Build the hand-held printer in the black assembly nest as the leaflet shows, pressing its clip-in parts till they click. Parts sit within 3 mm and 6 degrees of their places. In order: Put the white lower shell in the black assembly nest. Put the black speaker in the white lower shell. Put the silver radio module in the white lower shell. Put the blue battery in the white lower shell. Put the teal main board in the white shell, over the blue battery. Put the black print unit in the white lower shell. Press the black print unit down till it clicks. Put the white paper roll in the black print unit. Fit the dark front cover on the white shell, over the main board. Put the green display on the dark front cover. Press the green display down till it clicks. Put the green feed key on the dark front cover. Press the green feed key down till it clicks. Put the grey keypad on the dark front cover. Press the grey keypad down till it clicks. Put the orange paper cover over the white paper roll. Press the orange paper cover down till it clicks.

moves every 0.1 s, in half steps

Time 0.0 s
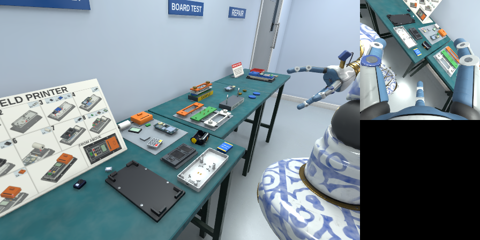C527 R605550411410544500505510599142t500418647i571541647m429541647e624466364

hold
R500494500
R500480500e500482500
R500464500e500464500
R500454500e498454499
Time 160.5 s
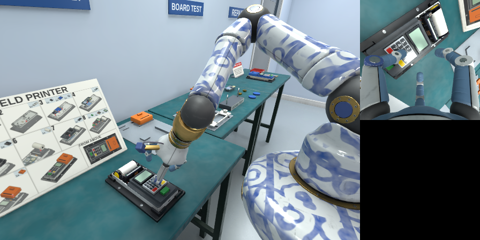C527 R488598367461588527518479596069t500460645i537522647m462522647e552500407

R502530507505500495500t500494502
R504528509t500492503
R504528509t500491504
Rt500490504
Rt500488505
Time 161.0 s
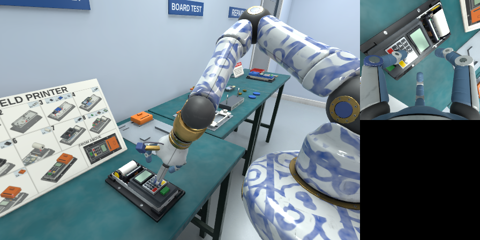C527 R487599367460588525518481596068t500462644i537522647m462522647e553501407

Rt500487505
Rt500486505
Rt500485504
R502528509t500484504
R502522509t500483504
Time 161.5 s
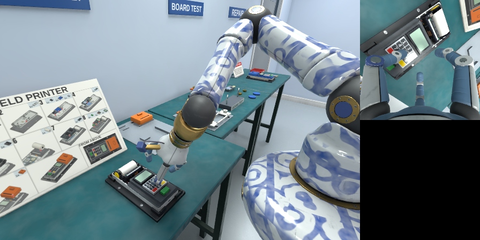C527 R488599367460588525518481597068t500461646i537522647m462522647e554500407

R502512509t500482503e477504492
R500490506e486488490
R498470506t500483501i502501500m499501500e495472486
R493464519509498498500t500485499i507503500m494504500e509468490
R491470541508500502500t500496498i511506500m489506500e525474499
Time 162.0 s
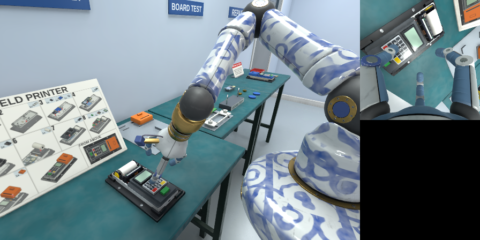C527 R487593370462588528518477596085t500440648i540523647m460523647e556496406

R483486572507500504500t500496498i514508500m486508500e537490508
R474498598507500506500t500496499i513507500m487507500e545502516
R470504612506500508500i508505500e547510519
R470504618508500510500t500498500e543514518
R470504618508500510500e537516516
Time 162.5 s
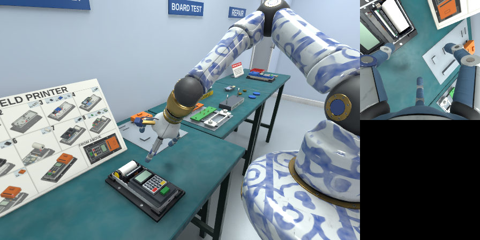C527 R480592395457584533519473594112t500435647i555532647m445532647e567496409

R470504620508498510500e531520515
R467504622508500510500e523524514
R468504620508500510500e515526512
R468502618508500510500e510526511
R468502620508500510500e503530511
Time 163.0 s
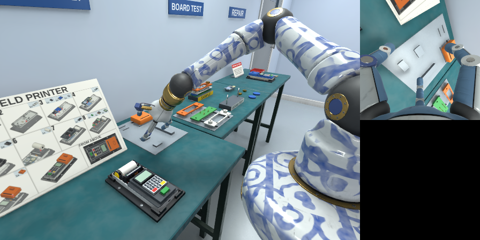C527 R472593427451578538521469593113t500435647i556532647m444532647e572502413

R470502620508500510500e497532512
R468504618508498510500e489534510
R468504618508500510500e481536507
R469504616508500510500e474538505
R472502602508500510500e472534503
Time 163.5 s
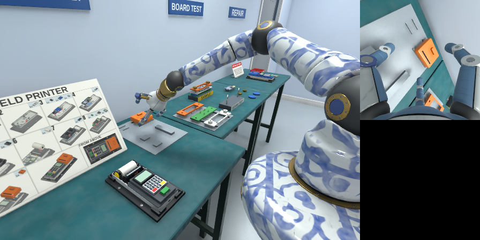C527 R463595458445572542523465591113t500435647i556532647m444532647e567510415

R477500585506500508500e473532501
R484500558505500505500
R490500528
R495500509
R497500503
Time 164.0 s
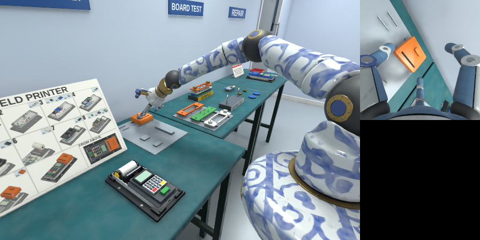C527 R460595472442569544524463590113t500435647i556532647m444532647e563515415

hold
hold
hold
R495504503
R490512506
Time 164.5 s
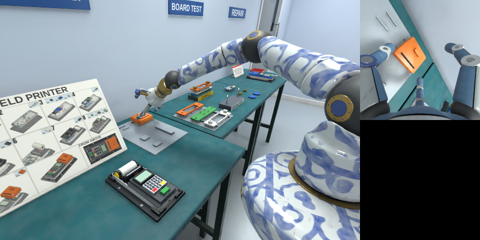C527 R459596472442568544524463590113t500435647i556532647m444532647e562515415

R484522512499502502500
R478526519
R479524517
R484520514
R486516513
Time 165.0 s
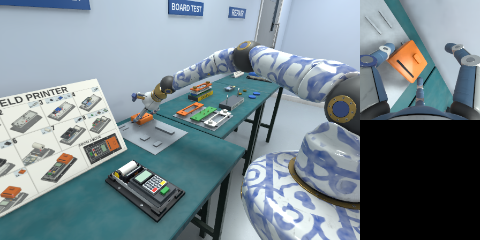C527 R454602476442568544525464590113t500435647i556532647m444532647e556523414

R486516513
R488510507
R493506504
hold
R499500502500502500500
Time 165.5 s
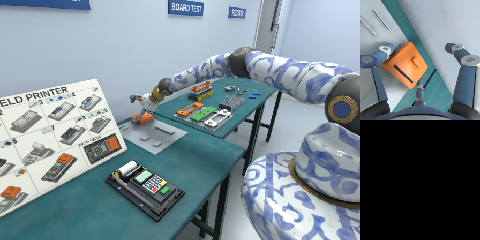C527 R452604478442568544525464590113t500435647i556532647m444532647e553527413

hold
hold
hold
R502500499
Rt500506500i498499500m502499500
R502500499502500501500t500508500i493496500m506497500
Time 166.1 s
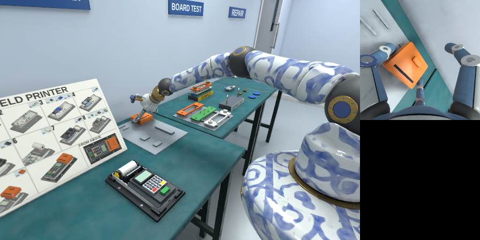C527 R452604477442568545526464589112t500436647i555532647m444532647e553527413

Ri490494500m510495500
Rt500505500i498499500m503498500
Rt500501500i497498500m503498500
Rt500503500i496497500m505497500
hold
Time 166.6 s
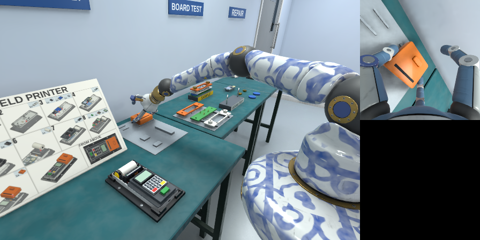C527 R452604477442568545526463589097t500443647i547527647m451529647e553526413

Rt500507500i494496500m507495500
Rt500508500i494497500m507494500
Rt500508500m507493500
hold
R500498500m507492500
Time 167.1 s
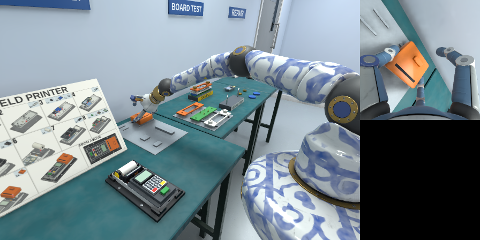C527 R452604477442568545526463589089t500444647i540523647m453530647e553526413

R500494500
R500486500
R500466500
R500444500
R502426499m506491500
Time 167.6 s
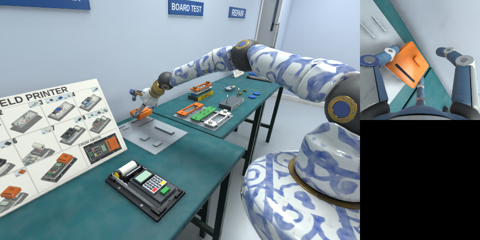C527 R452595478442568545526463589089t500444647i540523647m453530647e554522413

R501418498
R501424496
R500436492
R501458471
R502478445e517452492
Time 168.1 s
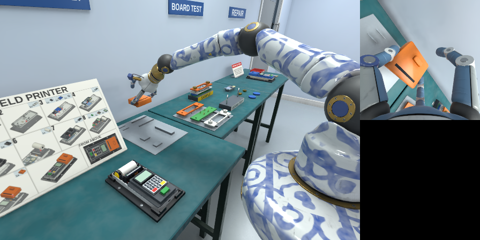C527 R452579473442568545526463589089t500444647i540523647m452529647e558510412

R506488415e520444489
R510492395e520444487
R511496381e522452487
R509496374498500501500e521464491
R511494375e515472492
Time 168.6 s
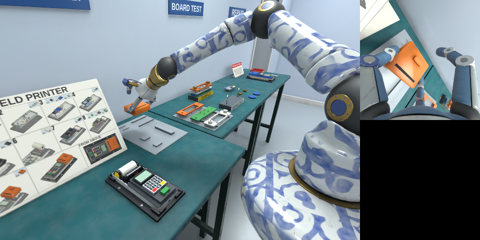C527 R455577444441567545527463589089t500444647i540523647m452529647e563497409

R509494374e506478491
R509494374e497480489
R509494374500498500500e489482487
R509494374e481482485
R509494374e471486484
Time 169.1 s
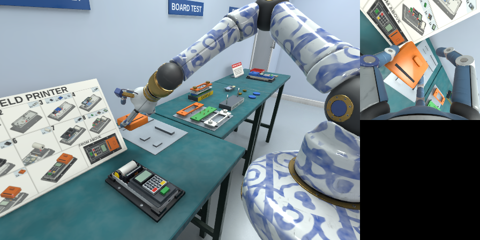C527 R458575411440566545527463589089t500444647i540523647m452529647e562492406

R509494374500500500500m506490500
R509494376
R508494384e451492474
R507496398498500499500e452500477
R505510427
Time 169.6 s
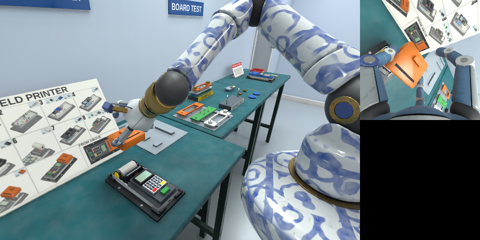C527 R460573381440566545527464589089t500444647i540523647m451528647e551489400

R504526455
R501550482500500500500
R501570496e468554512
R500576500e471560515
R499568502e475556510
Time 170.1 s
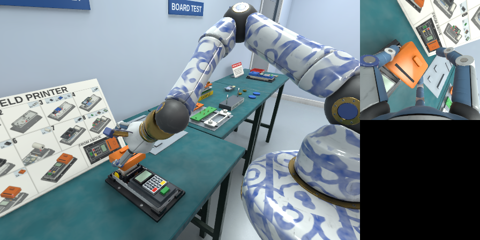C527 R461589377440566545527463589089t500444647i540523647m451528647e542499400

R500546500
R502524501
R502510501
R500502500
hold
hold
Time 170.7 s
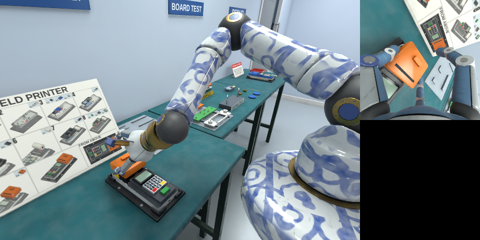C527 R461594377440566545527463589089t500444647i540523647m451528647e539505401

hold
R500502500501500502500
R501506498503500503500
R501508498
R500508500
R500510500
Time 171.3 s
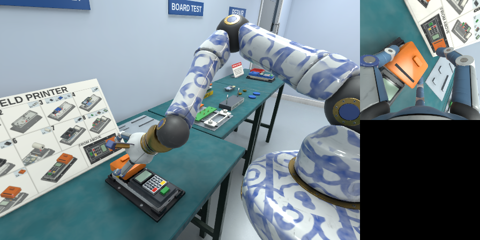C527 R460595377439564546527462589089t500444647i540523647m451528647e538506401

R500514500
R500516500
R500514500
R500510500
hold
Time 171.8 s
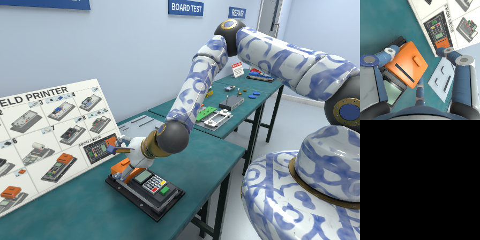C527 R460599377439564546527462589089t500444647i540523647m451528647e537509401

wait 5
Rt500504500m503496500
Rt500499500m500500501
Ri501501500m499500500
Rt500498500i502501500m499500500
Rt500498500i503502500m498500500
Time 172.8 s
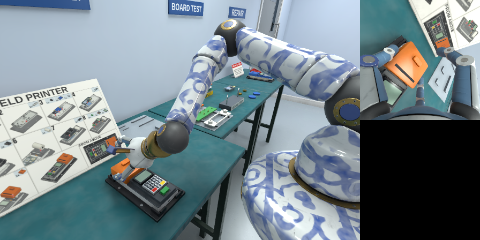C527 R460599377439565546527462589094t500442647i541524647m450530647e537509401

Rt500497500i503502500m497501500
Rt500494500i510506500m493503500
Rt500496500i512507500m495503500
Rm498501500
Rm501499499
Rt500501500m502499499
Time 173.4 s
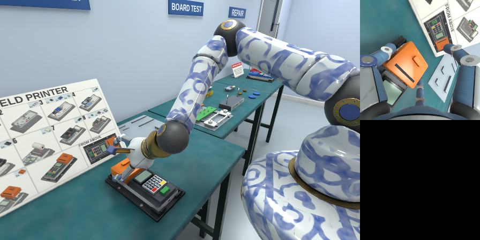C527 R460599377439565546527462589109t500437647i554531647m445531647e537509401

hold
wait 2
R500492500
R500480500
R502466499
R502456501e518466501
